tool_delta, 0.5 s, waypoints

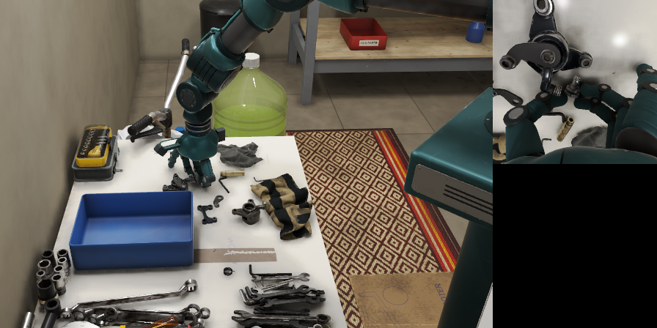R -103 818 1161, -3 100 5, -50 -6 86, 12, tips 0 -20 128, 35 88 140, 12 15 130, -12 6 130, -35 93 137. Camera 824, 1 55 83, 100 -2 0

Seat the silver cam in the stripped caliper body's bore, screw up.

R490526501502502455492t500504500i500499501m500496500r500497500l500500500
